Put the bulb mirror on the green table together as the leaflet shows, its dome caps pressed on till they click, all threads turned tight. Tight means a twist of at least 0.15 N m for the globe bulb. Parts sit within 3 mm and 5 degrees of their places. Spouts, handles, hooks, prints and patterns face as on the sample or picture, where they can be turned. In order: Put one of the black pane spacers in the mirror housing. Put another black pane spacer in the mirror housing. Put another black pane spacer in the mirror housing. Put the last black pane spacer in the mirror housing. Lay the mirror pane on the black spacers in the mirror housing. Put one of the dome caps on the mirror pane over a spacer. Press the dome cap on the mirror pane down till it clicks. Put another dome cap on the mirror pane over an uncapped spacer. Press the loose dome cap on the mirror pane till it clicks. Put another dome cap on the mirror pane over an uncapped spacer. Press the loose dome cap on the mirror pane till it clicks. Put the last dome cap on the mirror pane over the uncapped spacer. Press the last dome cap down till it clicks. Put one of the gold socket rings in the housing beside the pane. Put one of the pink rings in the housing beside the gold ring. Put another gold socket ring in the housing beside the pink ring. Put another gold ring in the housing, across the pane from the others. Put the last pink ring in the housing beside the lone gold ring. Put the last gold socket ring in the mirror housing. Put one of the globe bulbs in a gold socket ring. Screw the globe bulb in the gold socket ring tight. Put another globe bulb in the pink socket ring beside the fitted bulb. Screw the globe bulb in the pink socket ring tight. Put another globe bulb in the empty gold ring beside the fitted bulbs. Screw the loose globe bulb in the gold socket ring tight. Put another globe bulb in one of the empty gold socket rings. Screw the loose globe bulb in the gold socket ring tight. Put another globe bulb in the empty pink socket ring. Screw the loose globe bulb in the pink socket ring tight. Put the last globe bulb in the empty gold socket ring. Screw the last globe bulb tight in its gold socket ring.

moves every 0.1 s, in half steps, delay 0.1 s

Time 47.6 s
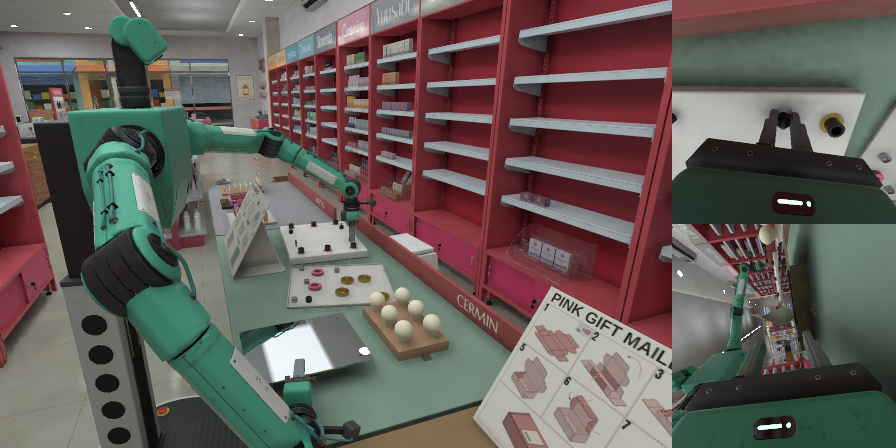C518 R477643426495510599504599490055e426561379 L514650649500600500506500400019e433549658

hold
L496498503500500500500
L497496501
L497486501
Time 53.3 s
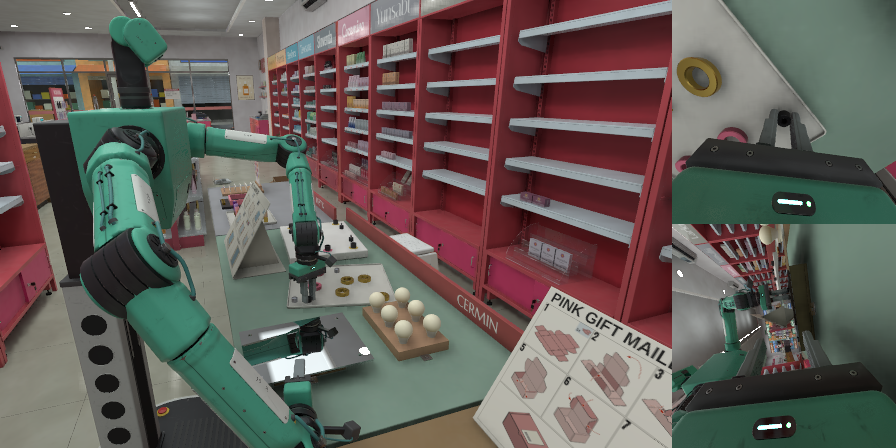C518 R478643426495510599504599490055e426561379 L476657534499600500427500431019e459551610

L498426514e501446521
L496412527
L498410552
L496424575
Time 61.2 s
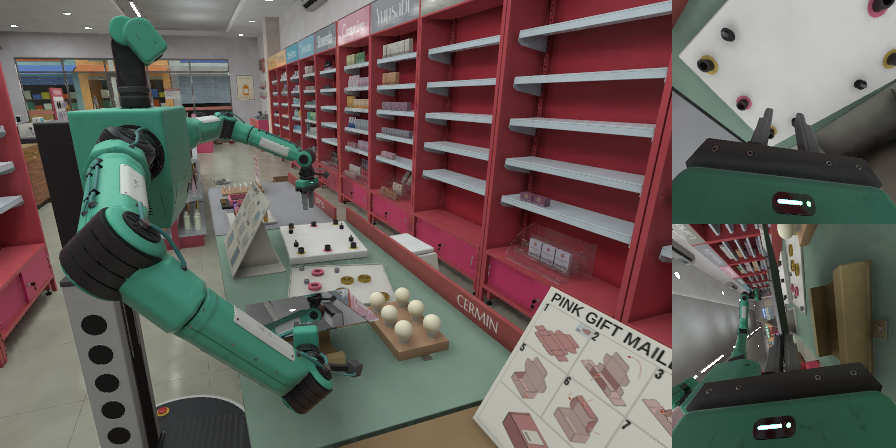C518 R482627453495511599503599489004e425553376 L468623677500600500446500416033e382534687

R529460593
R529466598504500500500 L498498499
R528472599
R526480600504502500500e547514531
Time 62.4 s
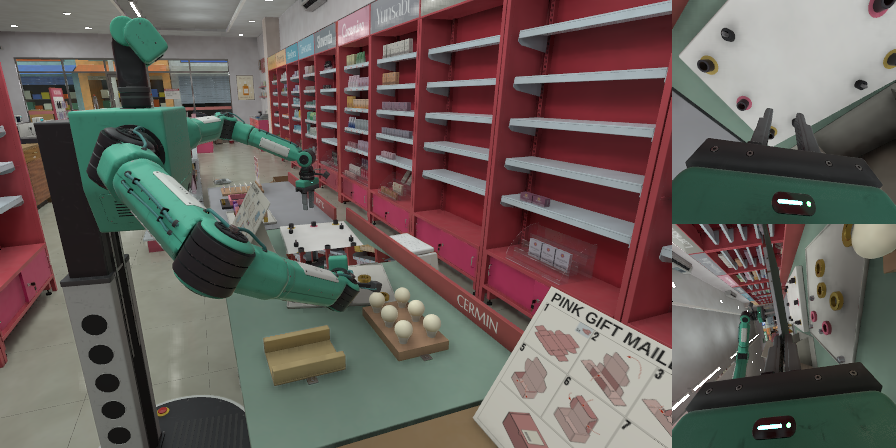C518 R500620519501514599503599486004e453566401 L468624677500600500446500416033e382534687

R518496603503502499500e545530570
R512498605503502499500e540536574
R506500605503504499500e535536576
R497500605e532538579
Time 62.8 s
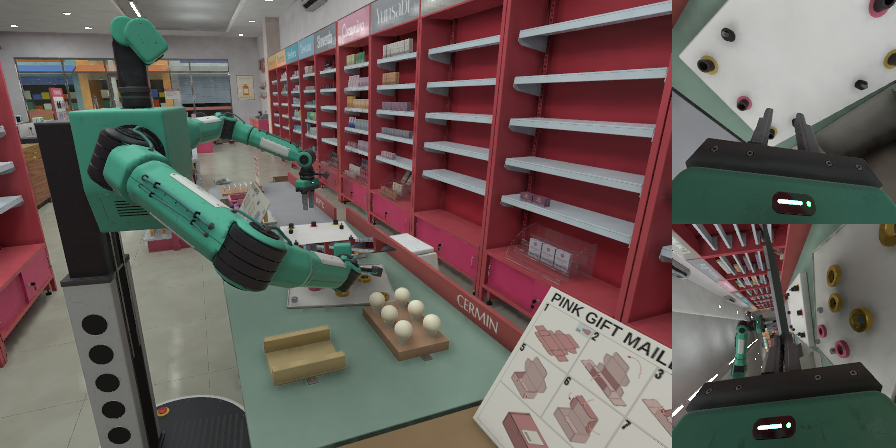C518 R503621545505516599503599484004e462571416 L468624677500600500446500416033e382534687

R493500605e526540581
R487502604e521542583
R481504602e515542582
R477504602e509542584
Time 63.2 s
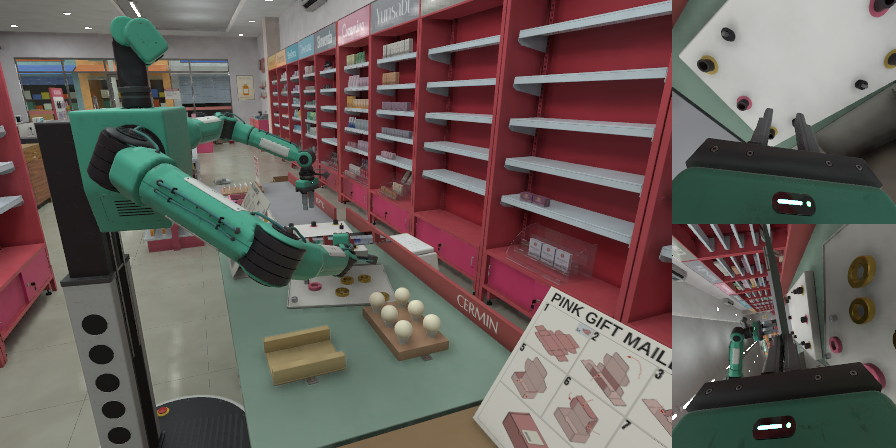C518 R502622565505516599504599483004e467578433 L468624677500600500446500416033e382534687

R470504601e507542585
R468504602e501542587
R469504600e496542589
R467504599e491538591
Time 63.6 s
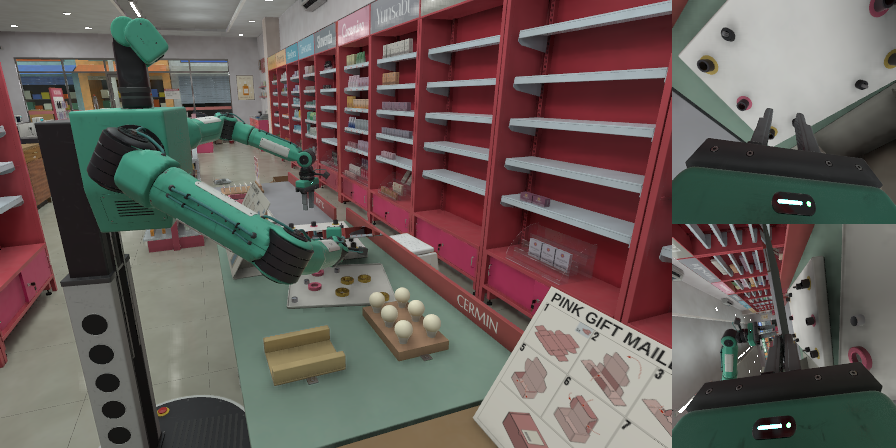C518 R496624588505516599504599484004e469585451 L468624677500600500446500416033e382534687

R465506598e487536593
R467504599e484532596
R467506599e480530599
R467506599e475526601
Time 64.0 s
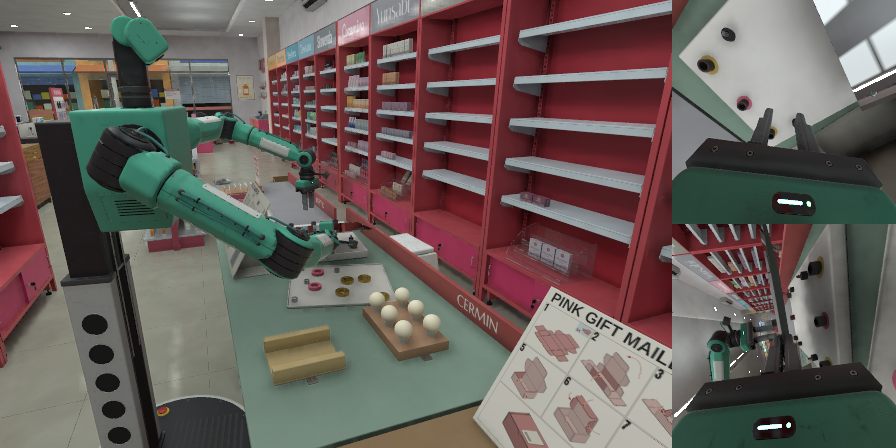C518 R489627613505516599504599484004e467591471 L468624677500600500446500416033e382534687

R468504597e470522601
R469504589e468518596
R471506575e467514584
R478506556e469512567
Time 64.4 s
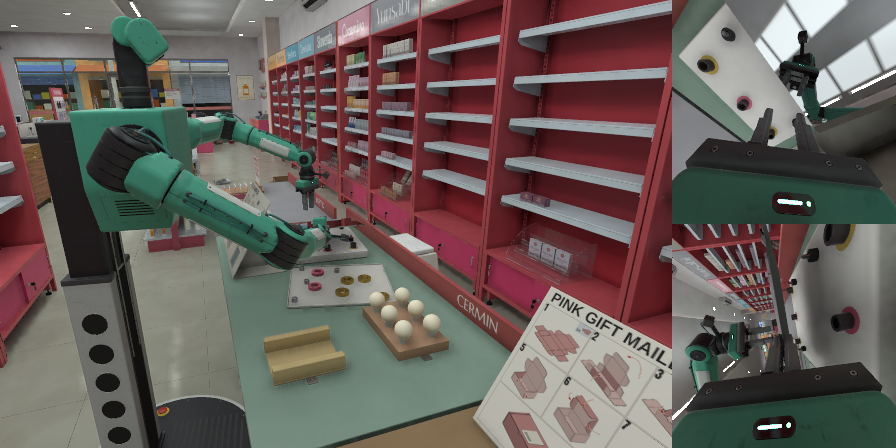C518 R483630633505516599504599484004e461593490 L468624677500600500446500416033e382534687

R484506539e473510553
R486510529e474510545
R488508525e475510539
R491502514e481508526
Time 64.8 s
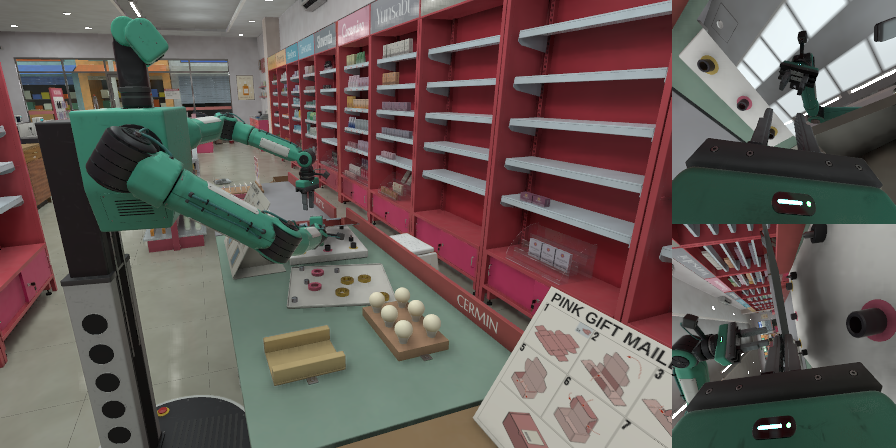C518 R480633641505516599504599484004e457594499 L468624677500600500446500416033e382534687

R496496503e490506513
Re491506505
hold
R497492496
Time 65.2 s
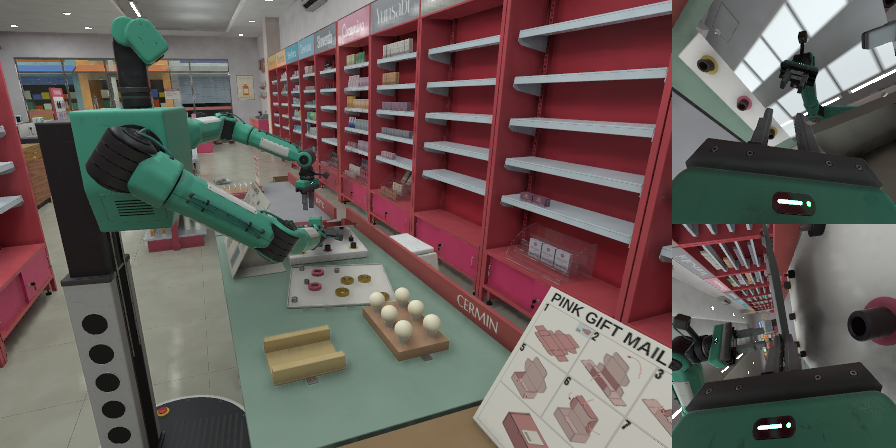C518 R480633641505516599504599484004e457595500 L468624677500600500446500416033e382534687

hold
hold
R497492496
R496490494507502499500
hold
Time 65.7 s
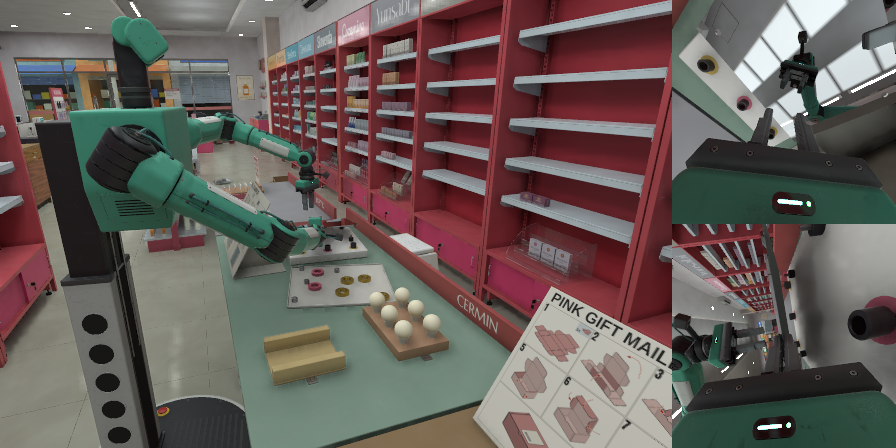C518 R480633641506515599504599485004e456595500 L468624677500600500446500416033e382534687

hold
R498492499504498500500
hold
R498496499
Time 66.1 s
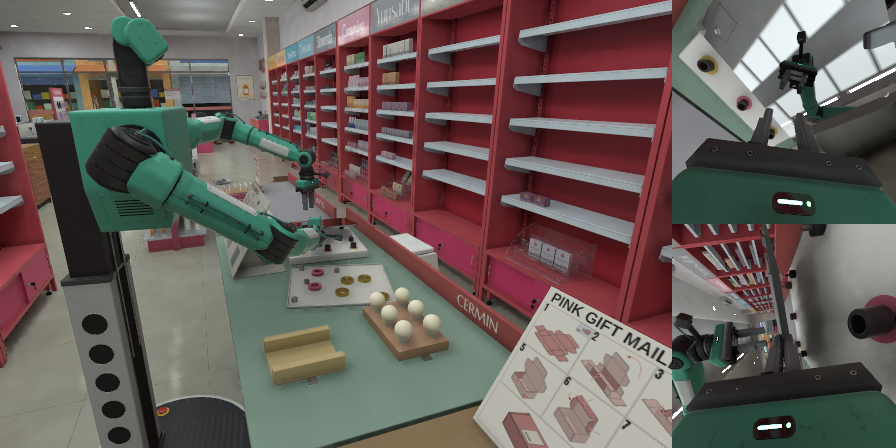C518 R480633641505515599504599484004e456595500 L468624677500600500446500416033e382534687

R496502498
R498504499504500502500
R498504499
R499500497
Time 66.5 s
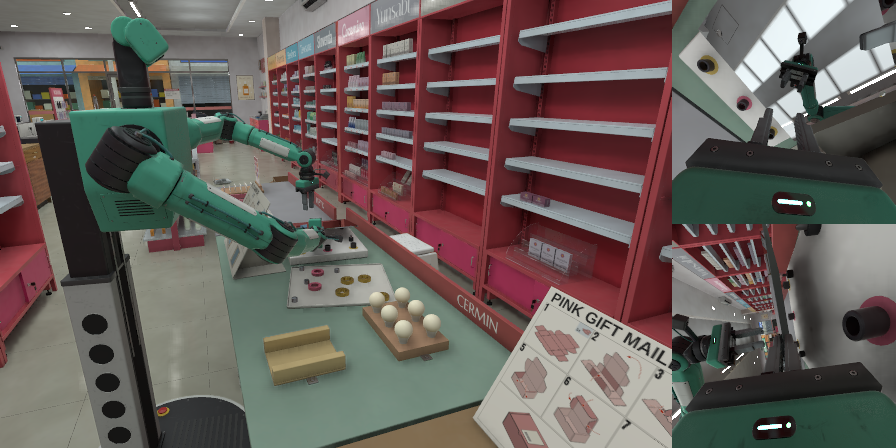C518 R480635641505516599503599484004e456595501 L468624677500600500446500416033e382534687

R497498496
hold
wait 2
R499496497
R499502497
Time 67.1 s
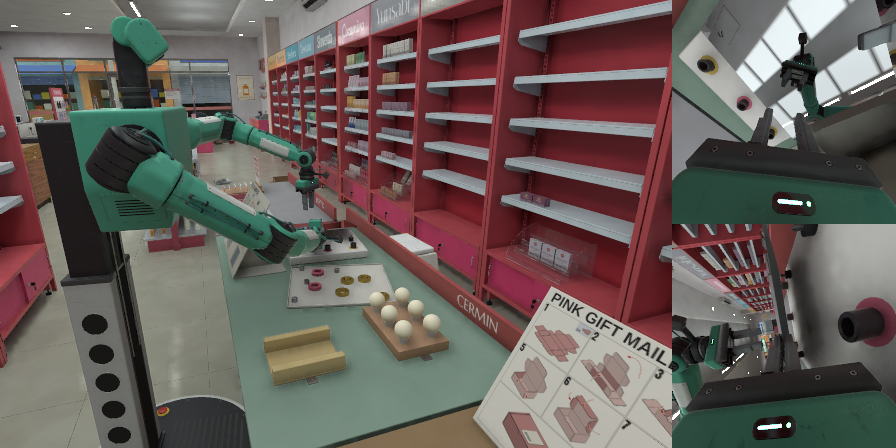C518 R480635641505516599503599484004e455596501 L468624677500600500446500416033e382534687

R497506496
R496504498
R497504496
R497502496
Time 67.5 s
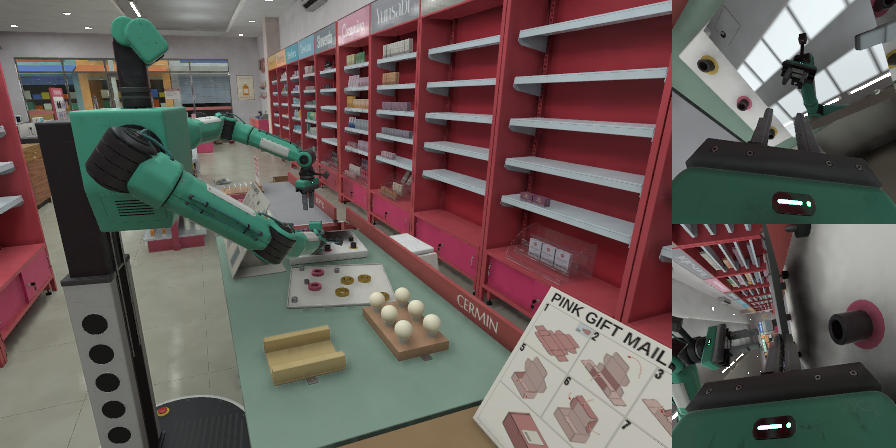C518 R480638641505516599503599484004e454597502 L468624677500600500446500416033e382534687

hold
R498494499
hold
R497494496
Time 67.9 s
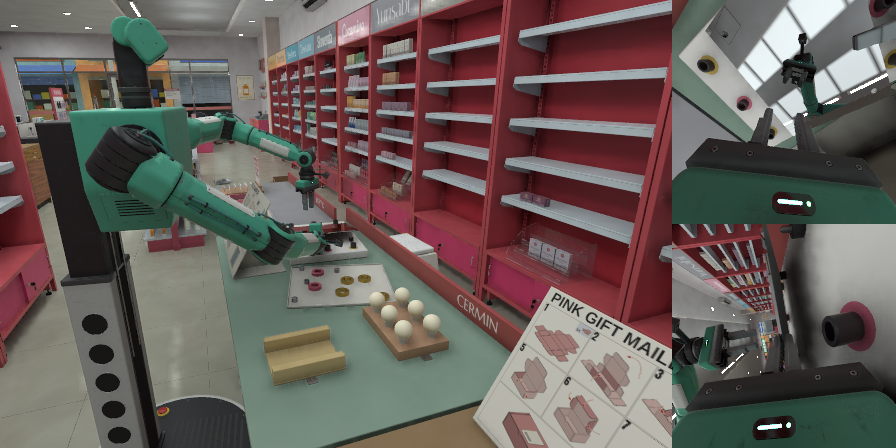C518 R480639641505516599503599484004e453597502 L468624677500600500446500416033e382534687

R497496496501500498510
R499494497501500498509
R499496497
hold
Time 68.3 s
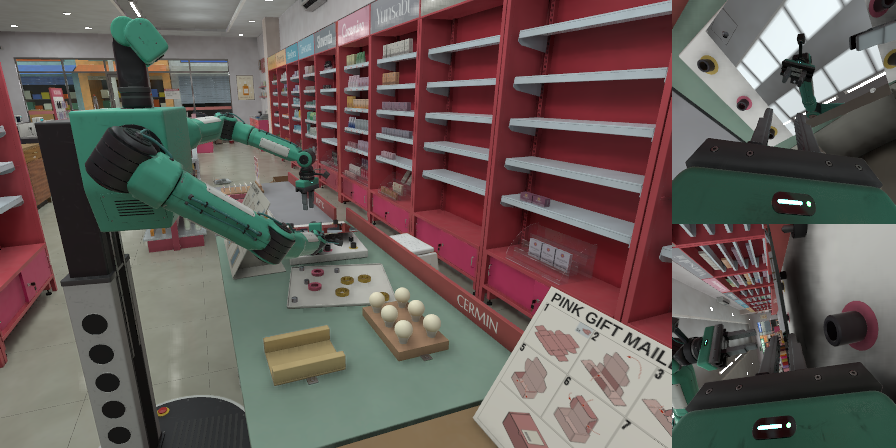C518 R480639641505516599504599484013e453597503 L468624677500600500446500416033e382534687

R499498497500500500510
R499496497
hold
hold
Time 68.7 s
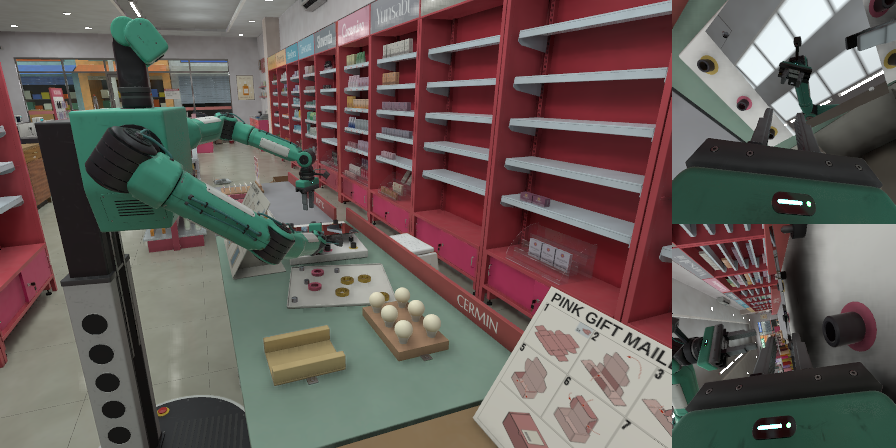C518 R480639641505516599504599484024e454597503 L468624677500600500446500416033e382534687

R497496496500500500509
hold
R497496496500500500510
hold
